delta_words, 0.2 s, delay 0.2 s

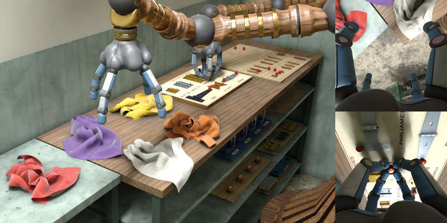R 195 707 1907, 0 100 0, 14 0 -99, 21, tips 0 -20 179, 20 0 178, 0 20 178, -20 0 179. L -99 487 1080, 0 100 0, 49 0 87, 195, tips 0 110 179, 110 0 179, 0 -110 179, -110 0 179. Base. Camera 746, 1 43 90, 100 -2 0

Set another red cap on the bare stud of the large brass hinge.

R right 8 up 31 away 16 open 1t500500500i500500500m500500500r500500500 L right 0 tipaway 0 B500500500
